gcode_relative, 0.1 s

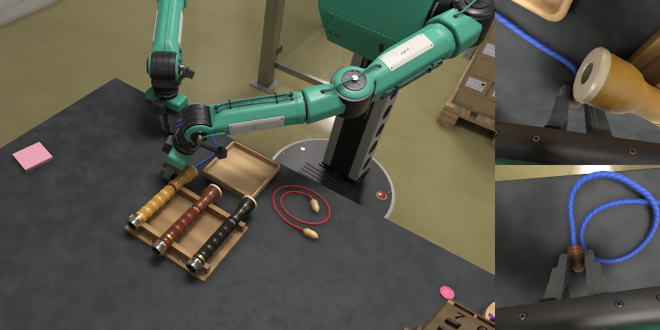R 644 -300 19, -1 0 -100, -21 98 0, 18. L 766 -169 18, 16 -35 -92, 90 43 0, 18. Camera 1279 442 883, -57 -40 -72, -64 77 8

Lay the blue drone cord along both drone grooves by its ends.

T1 G91 G1 X-0.4 Y-0.7 Z1.7 A0.0 B0.0 C0.0 S0.0
T2 G91 G1 X0.1 Y0.7 Z6.5 A0.0 B0.0 C0.0 S0.0
